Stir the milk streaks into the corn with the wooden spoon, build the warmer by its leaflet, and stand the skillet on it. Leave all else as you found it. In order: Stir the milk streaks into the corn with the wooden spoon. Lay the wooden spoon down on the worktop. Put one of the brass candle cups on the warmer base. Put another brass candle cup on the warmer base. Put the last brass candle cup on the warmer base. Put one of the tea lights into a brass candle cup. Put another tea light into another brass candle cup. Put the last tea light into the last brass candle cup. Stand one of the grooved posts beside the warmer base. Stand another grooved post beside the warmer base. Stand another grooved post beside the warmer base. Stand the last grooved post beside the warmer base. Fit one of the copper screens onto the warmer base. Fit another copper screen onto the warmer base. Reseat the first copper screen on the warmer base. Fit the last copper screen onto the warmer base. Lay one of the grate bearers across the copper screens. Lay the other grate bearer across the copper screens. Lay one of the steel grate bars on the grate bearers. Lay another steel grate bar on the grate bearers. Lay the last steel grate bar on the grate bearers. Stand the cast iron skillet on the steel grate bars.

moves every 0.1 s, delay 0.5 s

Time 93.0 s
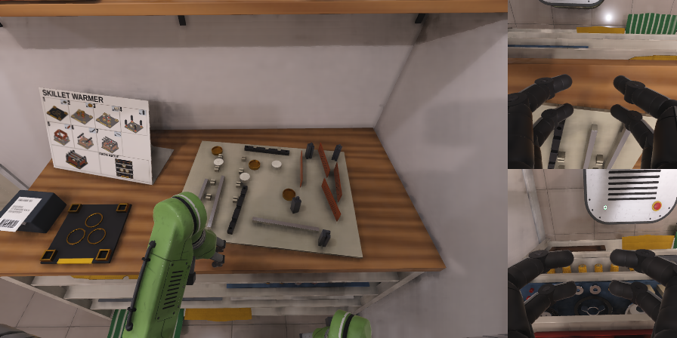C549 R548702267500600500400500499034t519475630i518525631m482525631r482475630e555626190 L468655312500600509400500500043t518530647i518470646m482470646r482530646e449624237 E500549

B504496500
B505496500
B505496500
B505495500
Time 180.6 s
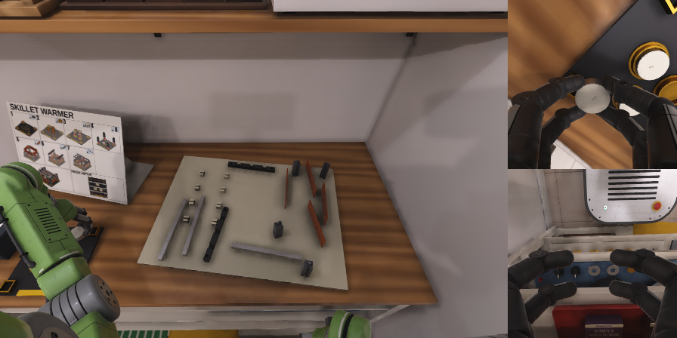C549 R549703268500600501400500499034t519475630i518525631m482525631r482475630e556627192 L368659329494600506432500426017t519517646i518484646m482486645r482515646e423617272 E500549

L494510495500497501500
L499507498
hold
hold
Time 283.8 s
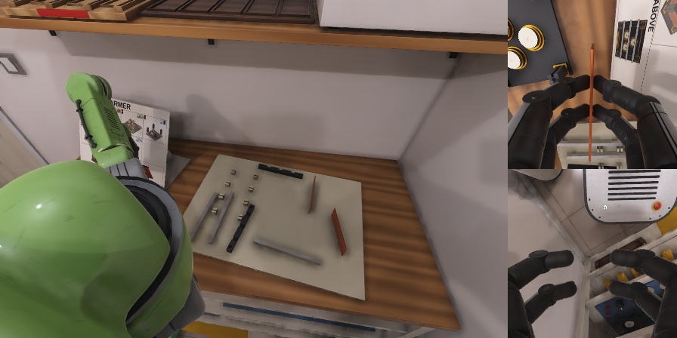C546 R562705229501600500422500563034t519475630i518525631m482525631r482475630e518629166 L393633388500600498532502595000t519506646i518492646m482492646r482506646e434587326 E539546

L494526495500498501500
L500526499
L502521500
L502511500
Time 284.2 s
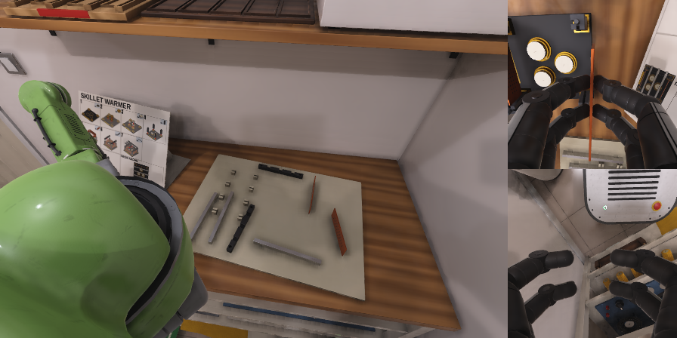C546 R562705229501600500422500563034t519475630i518525631m482525631r482475630e519629167 L374634378500600498518502598000t519506646i518492646m482492646r482506646e425586323 E539546

hold
hold
hold
hold
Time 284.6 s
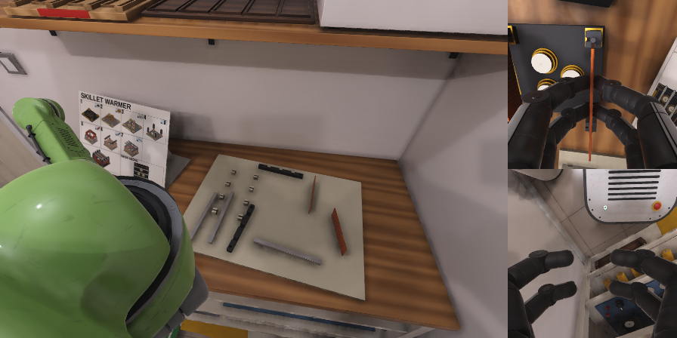C546 R562705229501600500422500563034t519475630i518525631m482525631r482475630e519629166 L371644376499600497515503599000t519506646i518492646m482492646r482506646e424593322 E539546

hold
L502499499
L502498498
L502498498
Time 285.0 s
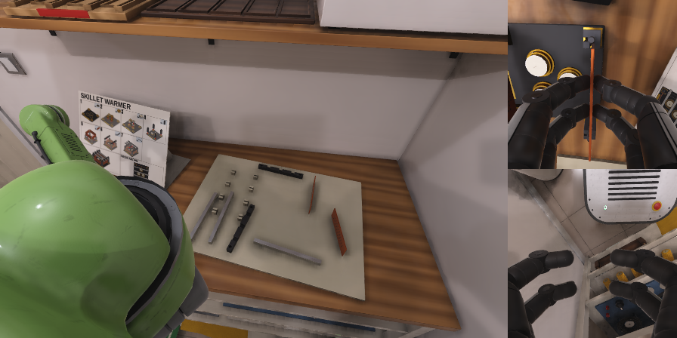C546 R562705229501600500422500563034t519475630i518525631m482525631r482475630e519629166 L371646376499600497515503599000t519506646i518492646m482492646r482506646e424594322 E539546

hold
hold
hold
L501501499500500499500
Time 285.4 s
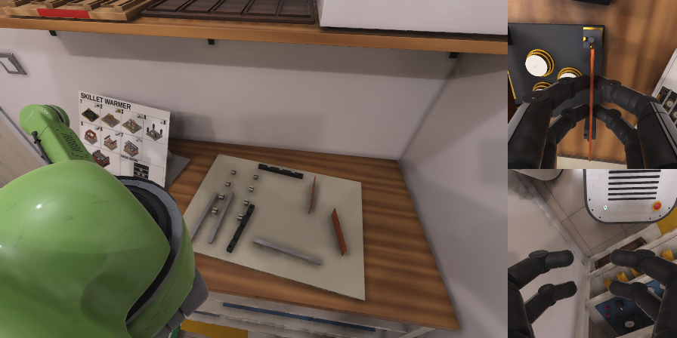C546 R562705229501600500422500563034t519475630i518525631m482525631r482475630e519629166 L371646376499600497515503599000t519506646i518492646m482492646r482506646e425594322 E539546

L502503498
L502504498
L501504499501500500500
L501504499
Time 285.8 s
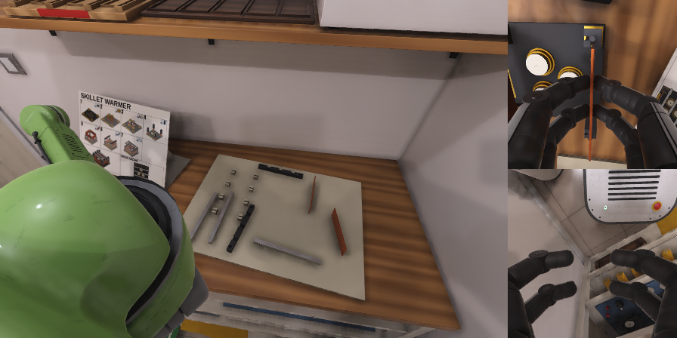C546 R562705229501600500422500563034t519475630i518525631m482525631r482475630e519629166 L371646375499600498515503599000t519506646i518492646m482492646r482506646e425594322 E539546

L501504499
L501503499
hold
hold
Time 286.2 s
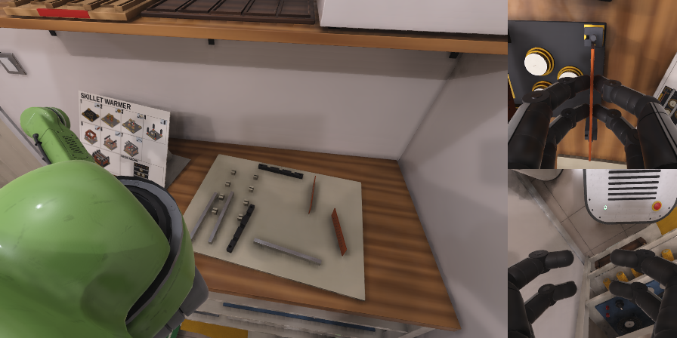C546 R562705229501600500422500563034t519475630i518525631m482525631r482475630e519629166 L372648375500600498515502599000t519506646i518492646m482492646r482506646e425595321 E539546

hold
L501507499
L501516499
L501520499
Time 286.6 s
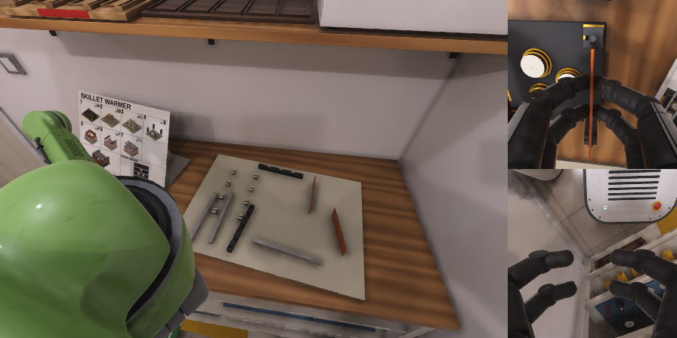C546 R562705229501600500422500563034t519475630i518525631m482525631r482475630e519629166 L371650375500600498515502599000t519506646i518492646m482492646r482506646e425596321 E539546

L501518500i499516492m499514493r499486493
L501515500
L501511499
L502506499
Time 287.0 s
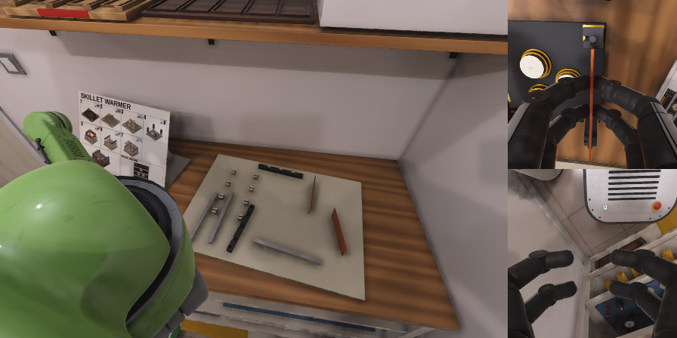C546 R562705229501600500422500563034t519475630i518525631m482525631r482475630e519629167 L372653375500600498515502599000t519506646i518492646m482492646r482506646e425598321 E539546

L501501499
hold
hold
Lt500494497i499509496m499507497r499493497
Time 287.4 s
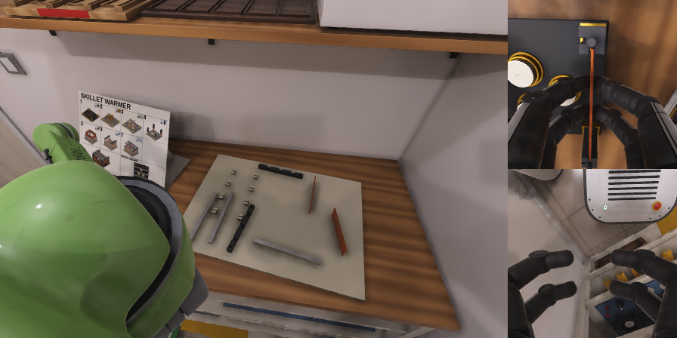C546 R562705229501600500422500563034t519475630i518525631m482525631r482475630e519629166 L372661375500600498515502599000t519506646i518492646m482492646r482506646e425602321 E539546

Lt500499500i500501500m500501500r500499500
Lt500501500i500499500m500499500r500501500
Lt500502500i500499500m500499500r500502500
L501500499t500502499i500498499m500498499r500502499
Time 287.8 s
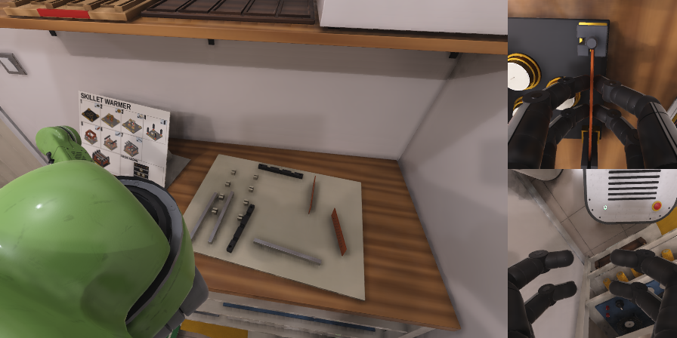C546 R562705229501600500422500563034t519475630i518525631m482525631r482475630e519629167 L371662375500600498515502599000t519506646i518492646m482492646r482506646e425602321 E539546

Lt500503500i500498500m500497500r500503500
Lt500506500i500495500m500495500r500505500
Lt500505500i500497500m500497500
hold
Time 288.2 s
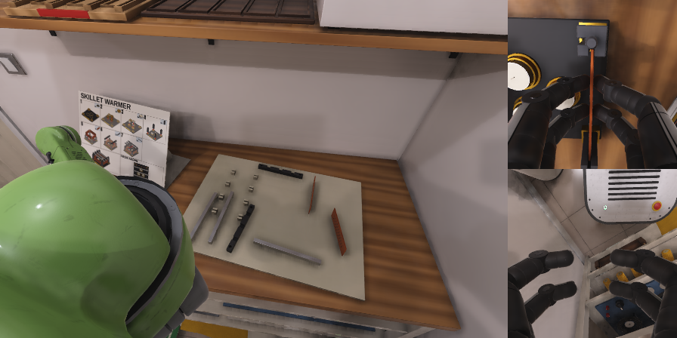C546 R562705229501600500422500563034t519475630i518525631m482525631r482475630e519629167 L371662375500600498515502599001t519507647i518490647m482490647r482508647e425602321 E539546

Li500499500
Lr500501500
hold
hold
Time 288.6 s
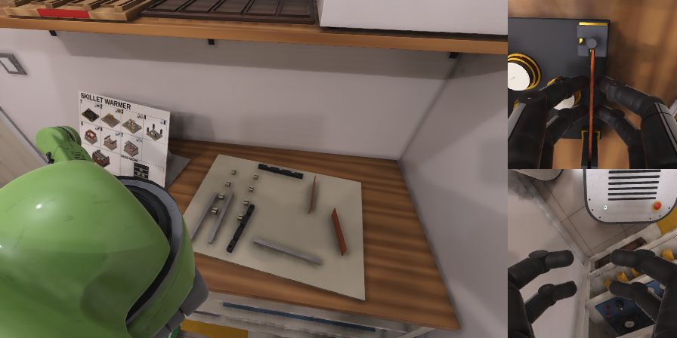C546 R562705229501600500422500563034t519475630i518525631m482525631r482475630e519629166 L372662375500600498515502599009t519512647i518487647m482487646r482511646e425602321 E539546

L502485500
L504471501
L515468507500503500500
L528474513500505499500
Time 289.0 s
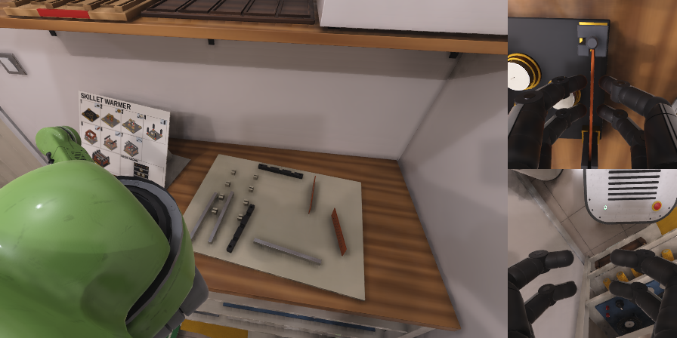C546 R562705229501600500422500563034t519475630i518525631m482525631r482475630e519629166 L372662375500600498515502599012t519514646i518486646m482486646r482513646e425602321 E539546

L540483518500508498500
L549493521499509497500
L554498521499510497500
L554499519499510497500
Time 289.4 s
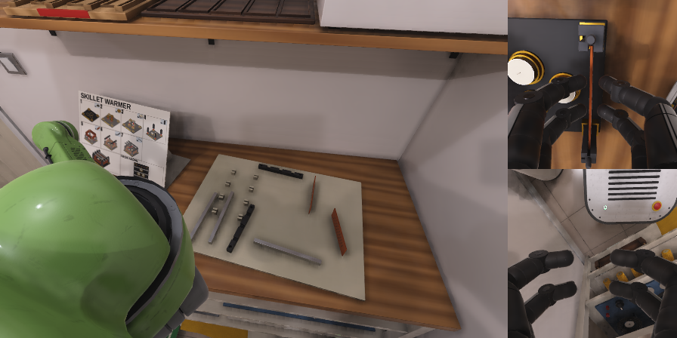C546 R562705229501600500422500563034t519475630i518525631m482525631r482475630e519629166 L373654376500600498515502599012t519514646i518486646m482486646r482514646e427599321 E539546

L555499516500510497500
L555499513500510497500
L556499511499511497500
L556499509499511497500
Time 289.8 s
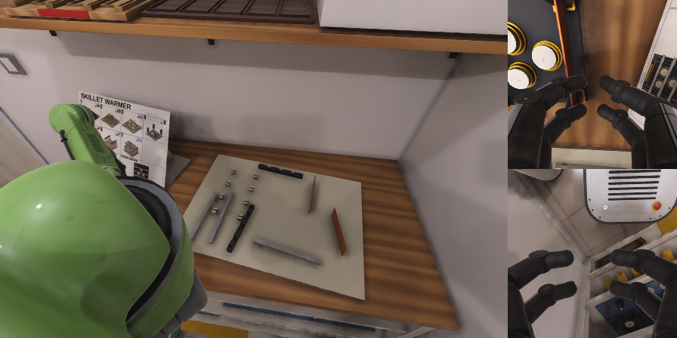C546 R562705229501600500422500563034t519475630i518525631m482525631r482475630e519629166 L391649384502600498527501596012t519514646i518486646m482486646r482514646e436598324 E539546

L556500508499511497500
L556500506499511496500
L557499504499511496500
L557499502499511497500
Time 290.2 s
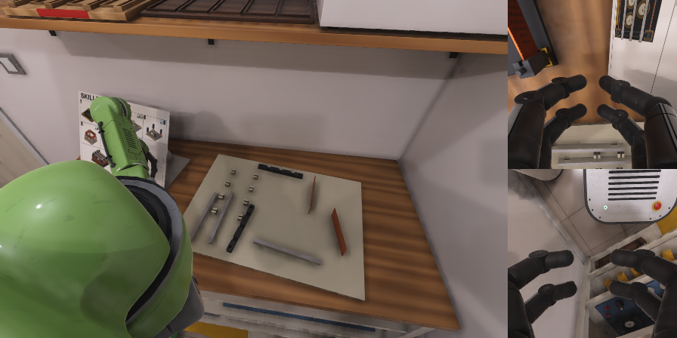C546 R562705229501600500422500563034t519475630i518525631m482525631r482475630e519629166 L414649391505600497542501591012t519514646i518486646m482486646r482514646e447600325 E539546

L557499500498511497500
L557499498498511497500
Re500501500 L556500496498511497500e522495499
L556500495498511497500e522493500
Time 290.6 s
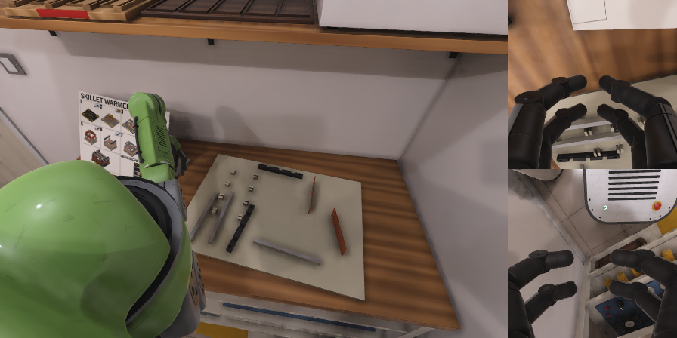C546 R561705229501600500422500563034t519475630i518525631m482525631r482475630e518629166 L439649395509599494556500583012t519514646i518486646m482486646r482514646e457601326 E539546

L556499493498512497500e522495501
L556499492498512498500e523497500
L556499490498511498500
L556499489498511498500
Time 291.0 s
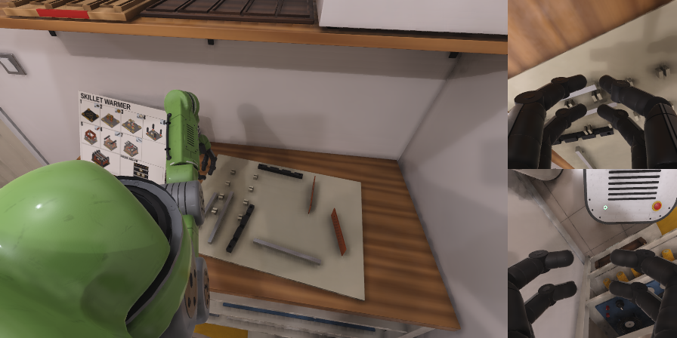C546 R561705229501600500422500563034t519475630i518525631m482525631r482475630e518629166 L464649395511599490569500572012t519514646i518486646m482486646r482514646e467600326 E539546

L555499487497512498500
L554499486497512498500
L554499485498511498500
L554499483498511498500
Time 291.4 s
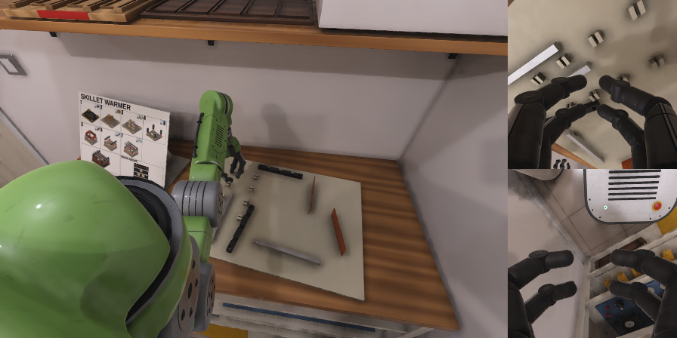C546 R561706229501600500422500563034t519475630i518525631m482525631r482475630e518629166 L488650392511598485581500559012t519514646i518486646m482486646r482514646e477599326 E539546

L553498480497511498500
L553498478497512498500
L552499477498512498500
L551499475498511499500
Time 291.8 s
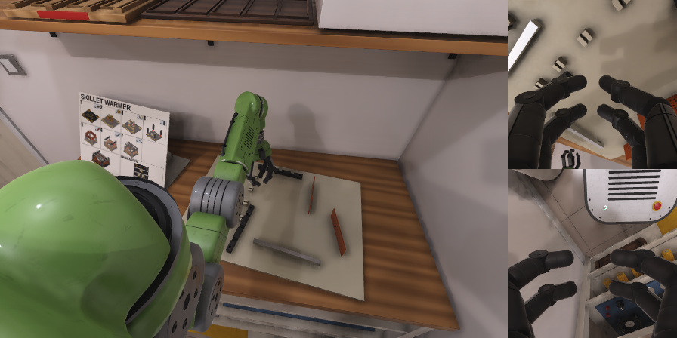C546 R561706229501600500422500563034t519475630i518525631m482525631r482475630e518629166 L512650387510597479590500543012t519514646i518486646m482486646r482514646e487598326 E539546

L550499473497511499500
L549500471497511499500
L546505470497510499500
L542511471498510499500
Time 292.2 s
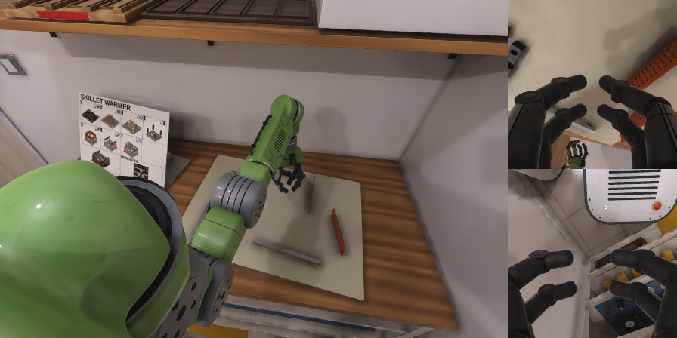C546 R561706229501600500422500563034t519475630i518525631m482525631r482475630e518629166 L535649378507596473596500527012t519514646i518486646m482486646r482514646e499596326 E539546

L531516477498508499500
L519517484499504499500
L508511492500502499500
hold
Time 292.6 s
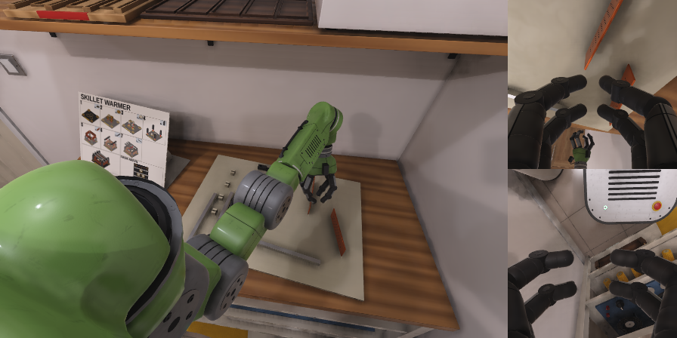C546 R561706229501600500422500563034t519475630i518525631m482525631r482475630e518629166 L557650367503595468599501510012t519514646i518486646m482486646r482514646e511594324 E539546

hold
hold
hold
hold
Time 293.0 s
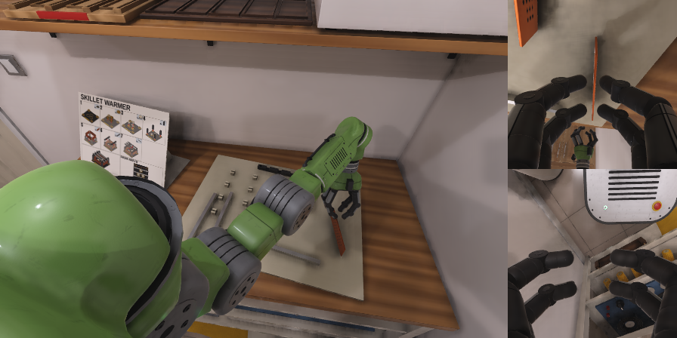C546 R561706229500600500422500563034t519475630i518525631m482525631r482475630e518629166 L568657358499594465600501500012t519514646i518486646m482486646r482514646e517597323 E539546

hold
L498500500
hold
hold
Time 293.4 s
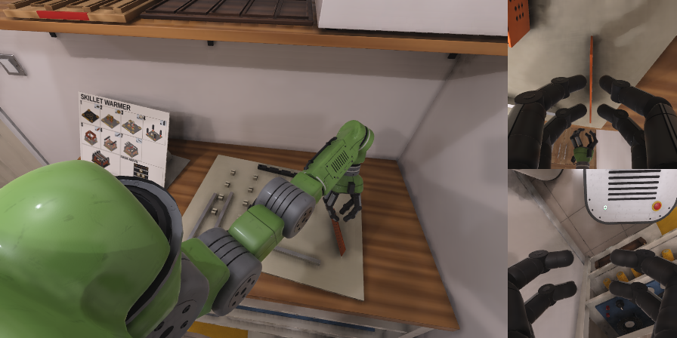C546 R561706229501600500422500563034t519475630i518525631m482525631r482475630e518629166 L569657358500594466600500500012t519514646i518486646m482486646r482514646e517597322 E539546

hold
L499508492
L498517487500499500500
L498521489
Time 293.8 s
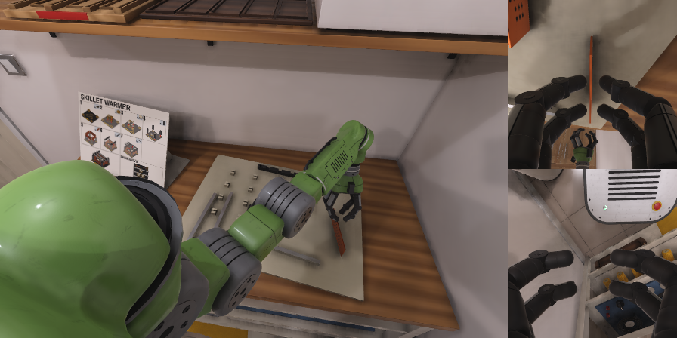C546 R561706229501600500422500563034t519475630i518525631m482525631r482475630e518629166 L568657358500594466600500500012t519514646i518486646m482486646r482514646e517597322 E539546

L499519495
L499514498
L499506500
hold
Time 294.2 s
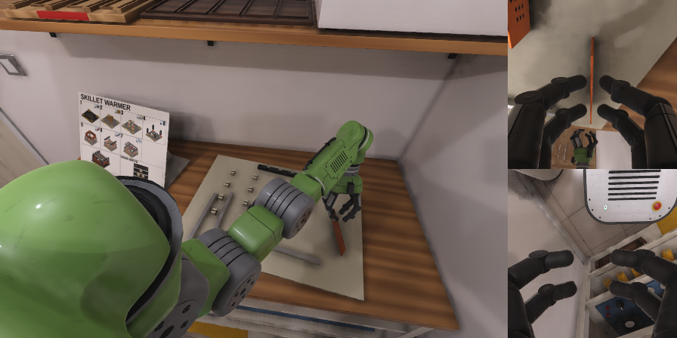C546 R561706229501600500422500563034t519475630i518525631m482525631r482475630e518629166 L568660356500594465600500500012t519514646i518486646m482486646r482514646e516601320 E539546

hold
Lt500498500i500502500m500502500r500498500
Lt500495500i500505500m500504500r500496500
Lr500496500
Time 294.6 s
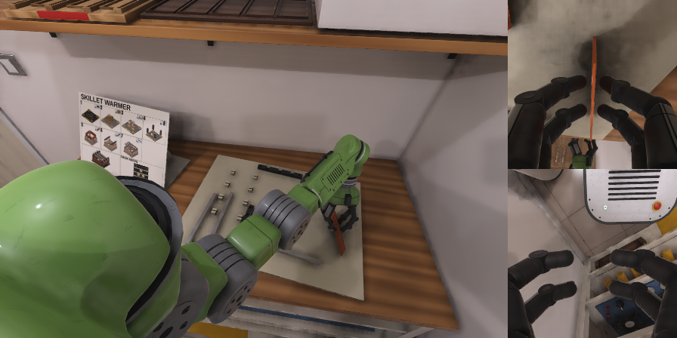C546 R561706229501600500422500563034t519475630i518525631m482525631r482475630e518629166 L568667354500594465600500501012t519514646i518486646m482486646r482514646e515604320 E539546

Lt500495500i500505500m500504500r500495500
Lt500495500i500505500m500504500r500495500
Li500505500m500504500r500495500
Lt500499500i500501500m500500501r500498500
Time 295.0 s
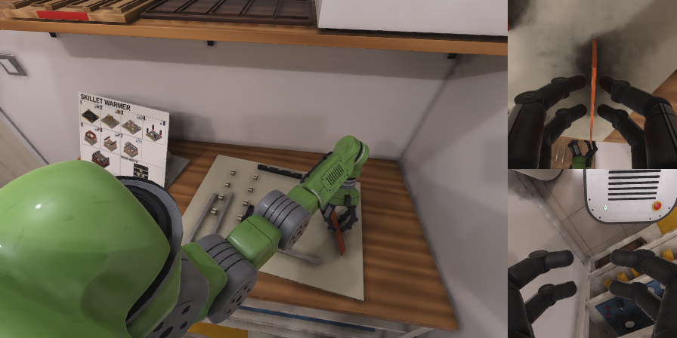C546 R561706229501600500422500563034t519475630i518525631m482525631r482475630e518629166 L568667354500594466600500501010t519513646i518487646m482487646r482513646e515605320 E539546

L499500499t500496497i500507496m500506497r500494497
Lt500491495i500513493m500512494r500488494
Lt500488494i500517491m500517492r500485492
Lt500489495m500515492
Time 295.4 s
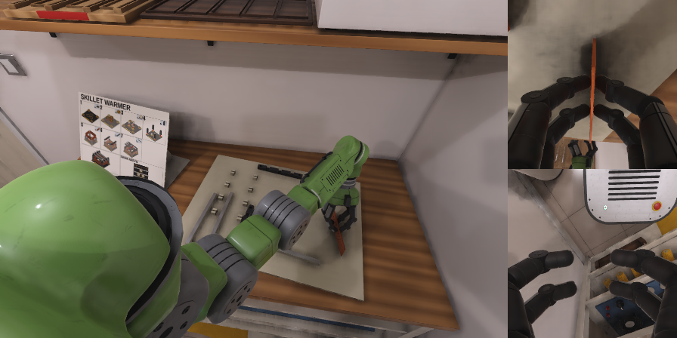C546 R561706229501600500422500563034t519475630i518525631m482525631r482475630e518629166 L568667354500594466600500501000t519508647i518491647m482491646r482508647e515604320 E539546

Lm500515493
L499498499
L499494499
L499489500
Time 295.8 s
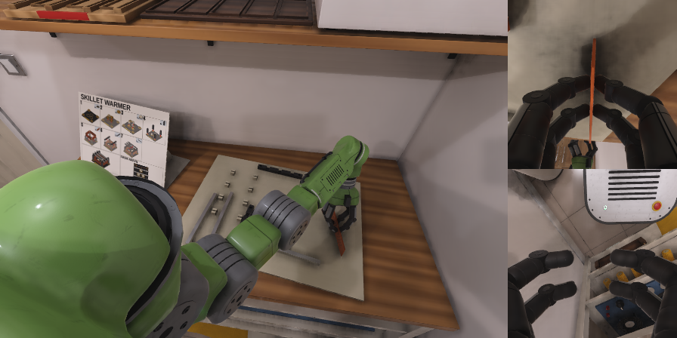C546 R561706229501600500422500563034t519475630i518525631m482525631r482475630e518629166 L568667354500594465600500501000t519507646i518493646m482492646r482507646e515605320 E539546

L499484500
L499482499
L500488499
L500495499
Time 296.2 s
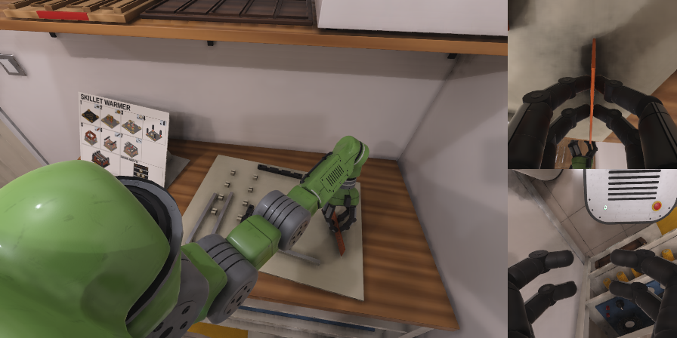C546 R561706229501600500422500563034t519475630i518525631m482525631r482475630e518629166 L568667354500594466600500501000t519507646i518493646m482493646r482506646e515604319 E539546

hold
hold
L497491501500499500500
L492483505500496500500
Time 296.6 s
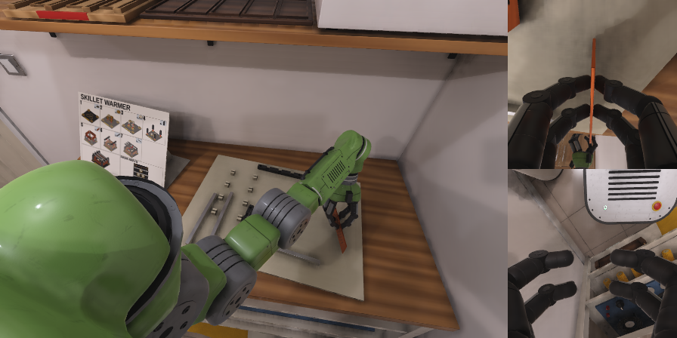C546 R561706229501600500422500563034t519475630i518525631m482525631r482475630e518629166 L568661354500594466600500501000t519507646i518493646m482493646r482506646e515602319 E539546

L478479515501489499500
L464479524502481498500
L457480529503477498500
L455482529503477498500
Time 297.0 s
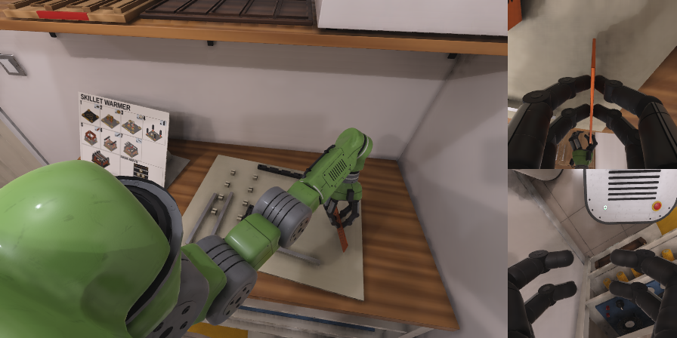C546 R561706229501600500422500563034t519475630i518525631m482525631r482475630e518629166 L568660354500594466600500501000t519507646i518493646m482493646r482506646e515601319 E539546

Re501501500 L454485528503477499500e471500500
L454487526503477500500e472499499
L453488524503477500500e474503500
L452490523503478500500e475506500
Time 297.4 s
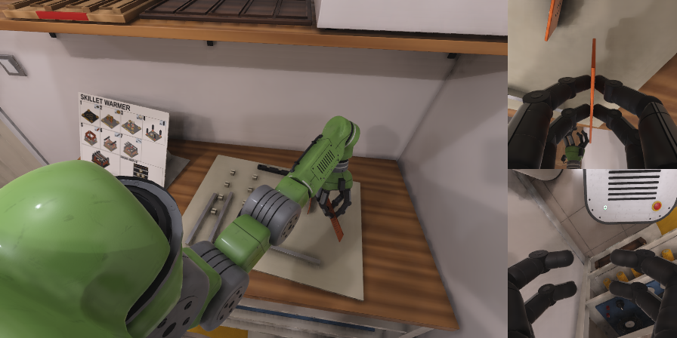C546 R561706229500600500422500563034t519475630i518525631m482525631r482475630e517629166 L558652362509595469598498521000t519507646i518493646m482493646r482506646e504601320 E539546

L451492521503478501500e476506499
L450492519503477501500e477505497
L449493517503477501500e477504495
L448495515502478501500e478505495
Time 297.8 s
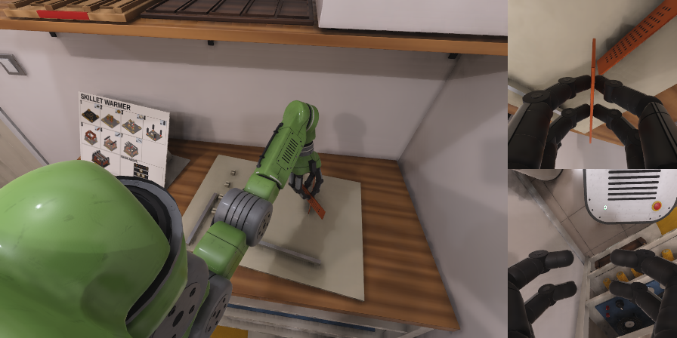C546 R561705229501600500422500563034t519475630i518525631m482525631r482475630e518629166 L538646374520596479584494553000t519507646i518493646m482493646r482506646e492603319 E539546

L448496512502478501500
L447496510502478501500
L446497507502478501500
L446498505502478501500
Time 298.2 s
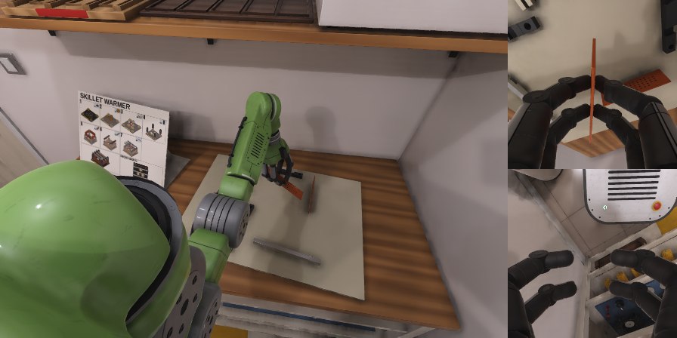C546 R561704229500600500422500563034t519475630i518525631m482525631r482475630e518629166 L517641384525596492561491578000t519507646i518493646m482493646r482506646e482604318 E539546

L447498502502477501500
L447498499501477501500
L446498496501478501500
L446499494501478500500
